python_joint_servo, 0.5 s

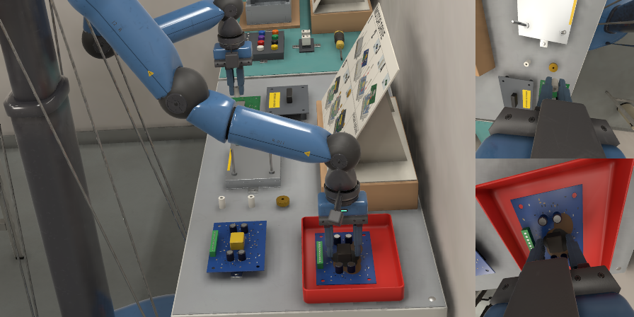R joints 7 26 49 0 -75 -99, 565 -274 27, 0 0 -100, 100 3 0, 44. L joints 14 -20 124 0 -103 -103, 301 273 142, 0 0 -100, -100 -3 0, 14. Torso joints 816. Base. Camera 568 -1592 987, -13 86 -49, 99 10 -9
right.servo_j([0.119, 0.453, 0.854, -0.002, -1.307, -1.721])
right.gripper.move(0.044)
left.servo_j([0.253, -0.352, 2.159, 0.000, -1.804, -1.790])
left.gripper.move(0.014)
torso.move(0.816)
base.move(0.000, 0.000, 0.000)

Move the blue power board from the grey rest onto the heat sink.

right.servo_j([0.121, 0.189, 1.391, -0.002, -1.580, -1.724])
left.gripper.move(0.000)
